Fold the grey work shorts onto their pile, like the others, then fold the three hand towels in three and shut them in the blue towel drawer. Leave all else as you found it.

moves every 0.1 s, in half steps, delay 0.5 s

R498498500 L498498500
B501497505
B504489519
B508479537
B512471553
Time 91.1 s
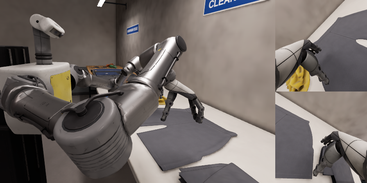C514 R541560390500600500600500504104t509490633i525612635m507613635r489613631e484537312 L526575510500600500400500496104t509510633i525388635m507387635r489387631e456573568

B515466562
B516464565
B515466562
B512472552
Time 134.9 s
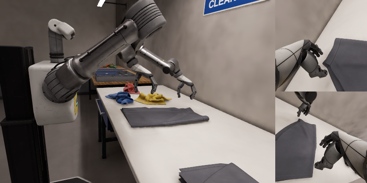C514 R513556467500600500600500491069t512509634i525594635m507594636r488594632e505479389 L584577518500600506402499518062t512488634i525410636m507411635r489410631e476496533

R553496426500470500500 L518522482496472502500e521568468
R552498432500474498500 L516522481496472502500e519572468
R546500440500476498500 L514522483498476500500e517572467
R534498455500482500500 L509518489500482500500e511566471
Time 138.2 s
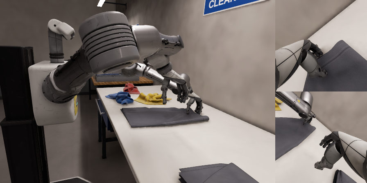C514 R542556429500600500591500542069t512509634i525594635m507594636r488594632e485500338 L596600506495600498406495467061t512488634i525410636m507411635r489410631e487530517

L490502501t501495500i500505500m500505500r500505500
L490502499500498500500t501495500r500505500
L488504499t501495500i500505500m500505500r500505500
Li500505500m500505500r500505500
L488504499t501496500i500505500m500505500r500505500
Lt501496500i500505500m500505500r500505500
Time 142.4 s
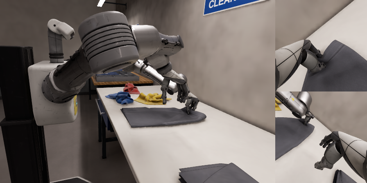C514 R541556429500600500591500542069t512509634i525594635m507594636r488594632e485500338 L591599505496600498406495466003t516464634i527446636m505444637r489449632e486522523

L465452491t504468487e484446505
L463452491t504468487r500499500
L461452488500500500500t504468487
L461452488t504468487
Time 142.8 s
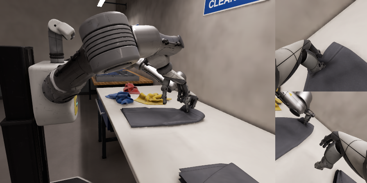C514 R542556429500600500591500542069t512509634i525594635m507594636r488594632e485500338 L588594504496600498406495466002t516464634i527446636m504445637r489449632e485517525

L459454488502502500500t504468487
L457456488t504468487
L457458488500500498500t504468487
L455458486t504468487e476456500
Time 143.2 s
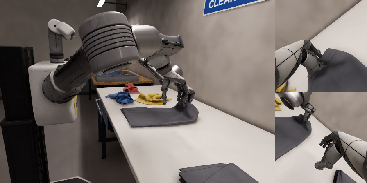C514 R542556429500600500591500542069t512509634i525594635m507594636r488594632e485500338 L581585501497600499406497466001t516464634i527446636m502446637r489450631e481504528

L453460486t504468487e474456498
L449462483500500500500t504468487
L447464485t504468487
L449466485500500500500t504468487
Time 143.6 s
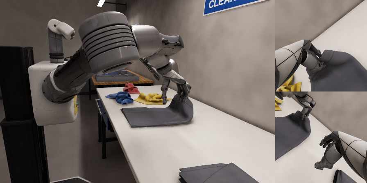C514 R542556429500600500591500542069t512509634i525594635m507594636r488594632e485500338 L573576499498600500406498467001t516464634i527446636m502446637r489450631e475493530

L453470486t504468487
L459476488500500500500t504468487
L471484491t504468487
L480488494t504468486
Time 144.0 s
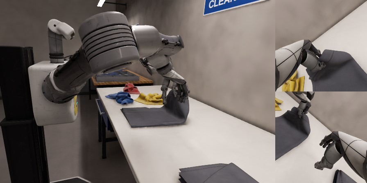C514 R542556429500600500591500542069t512509634i525594635m507594636r488594632e485500338 L563568495500600500406500466001t516463634i527446636m502446637r489450631e469482530

Lt504468486e499496492
Lt504468486
Lt504468487
Lt504468487
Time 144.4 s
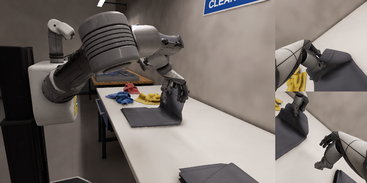C514 R542556429500600500591500542069t512509634i525594635m507594636r488594632e485500338 L555562492500600500406500466001t516463635i527446636m502446637r489450631e463475532

Lt504468486
Lt504468486
L498498502t504468486
L500498502t504468486
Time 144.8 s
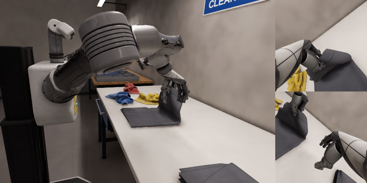C514 R542556429500600500591500542069t512509634i525594635m507594636r488594632e485500338 L553562491500600500406500466001t516463635i527446636m502446637r489450631e462473531

Lt504468487
Lt504468487
Lt504468486
Lt504468486
Lt504468486 B494500500
Lt504468486 B481500500
Lt504468486 B465500499
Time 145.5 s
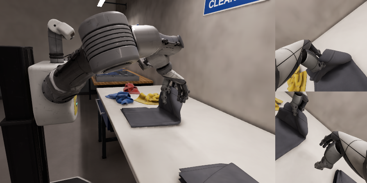C514 R542556429500600500591500542069t512509634i525594635m507594636r488594632e485500338 L554562492500600500406500466001t516463634i527446636m502446637r489450631e462473531

Lt504468486 B453500499
Lt504468487 B448500499
Lt504468487 B453500499
Lt504468486 B464500499
Lt504468486 B481500500
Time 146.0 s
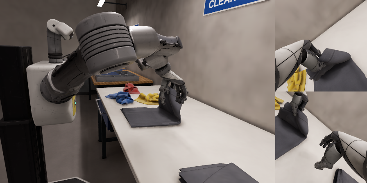C514 R538557428499600500591501542069t512509634i525594635m507594636r488594632e482500336 L550563490499600500406499466001t516463634i527446636m502446637r489450631e459473530

Lt504468486
Lt504468486
Lt504468486
Lt504468486
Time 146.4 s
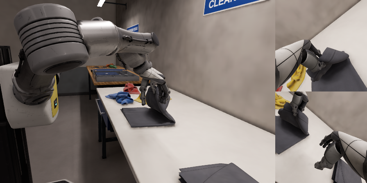C514 R517555420501600501591499541069t512509634i525594635m507594636r488594632e463500329 L529561482500600500406500467001t516463634i527446636m502446637r489450631e440473523

Lt504468486
Lt504468486
Lt504468486
Lt504468486
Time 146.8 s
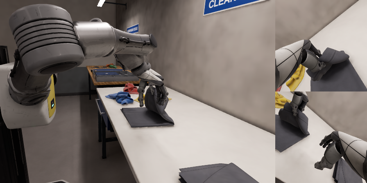C514 R516557420500600500591500541069t512509634i525594635m507594636r488594632e459500328 L529563482499600500406499467001t516463634i527446636m502446637r489450631e437474521

Lt504468486
Lt504468486
Lt504468486
Lt504468486
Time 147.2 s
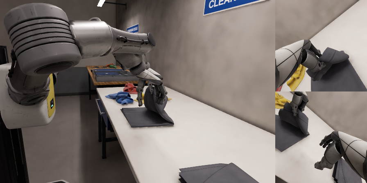C514 R515556419500600500591500541069t512509634i525594635m507594636r488594632e459500328 L527562482500600500406500467001t516463634i527446636m502446637r489450631e436473521

Lt504468486
Lt504468486
Lt504468486
L496498502t504468486
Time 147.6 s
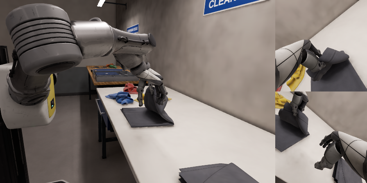C514 R515556419500600500591500541069t512509634i525594635m507594636r488594632e459500328 L528562482500600500406500467001t516463634i527446636m502446637r489450631e436473521

L492502499t504468486
L486508499t504468486
L478516496500502500500t504468486
L470522493t504468486
L465526491500502500500t504468486
L461530490500502500500t504468486
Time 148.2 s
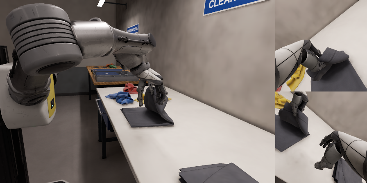C514 R515556419500600500591500541069t512509634i525594635m507594636r488594632e459500328 L528562482500600500406500467001t516463634i527446636m502446637r489450631e436473521

L461532490500504500500t504468486
L461534490t504468486e504504498
L459532488498504500500t504468486e504504496
L459532486t504468486
